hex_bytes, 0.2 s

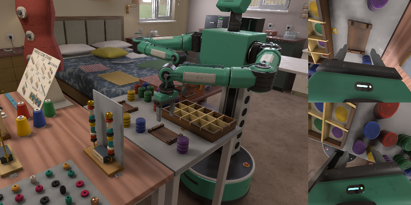R 150 493 1292, 0 100 0, -98 0 22, 73. L 69 481 933, 0 100 0, -74 0 -68, 73. Base. Camera 591, 1 41 91, 100 -4 0

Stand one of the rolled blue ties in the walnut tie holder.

80080080080080080055C5E691C83980080080055F800800800
